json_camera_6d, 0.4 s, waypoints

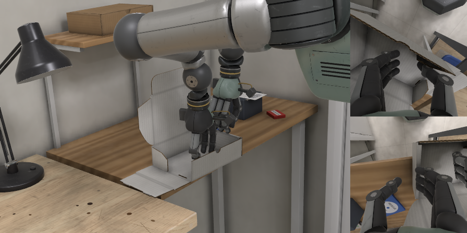R 154 23 1590, -3 95 30, -68 20 -71, 30, tips 0 -25 145, 23 23 147, 0 23 147, -23 24 147. L 70 102 1473, 5 88 47, -34 46 -82, 38, tips 0 28 145, 23 -28 146, 0 -27 146, -23 -28 146. Base. Camera 616, -6 -95 -32
{"right": {"position": [0.154, 0.023, 1.590], "rotation": [0.734, 0.225, -0.641, -0.678, 0.199, -0.707], "gripper": 0.030, "thumb": [0.000, -0.025, 0.145], "index": [0.023, 0.023, 0.147], "middle": [0.000, 0.023, 0.147], "ring": [-0.023, 0.024, 0.147]}, "left": {"position": [0.070, 0.102, 1.473], "rotation": [0.937, 0.119, -0.328, -0.345, 0.460, -0.818], "gripper": 0.038, "thumb": [0.000, 0.028, 0.145], "index": [0.023, -0.028, 0.146], "middle": [0.000, -0.027, 0.146], "ring": [-0.023, -0.028, 0.146]}, "base": [0.000, 0.000, 0.000]}

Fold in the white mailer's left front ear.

{"right": {"position": [0.161, 0.038, 1.593], "rotation": [0.738, 0.225, -0.636, -0.675, 0.228, -0.702], "gripper": 0.037, "thumb": [0.000, -0.024, 0.145], "index": [0.023, 0.031, 0.150], "middle": [0.000, 0.030, 0.148], "ring": [-0.023, 0.023, 0.146]}, "left": {"position": [0.063, 0.098, 1.471], "rotation": [0.949, 0.117, -0.293, -0.312, 0.477, -0.822], "gripper": 0.041, "thumb": [0.000, 0.031, 0.146], "index": [0.023, -0.028, 0.146], "middle": [0.000, -0.028, 0.146], "ring": [-0.023, -0.028, 0.146]}, "base": [0.000, 0.000, 0.000]}
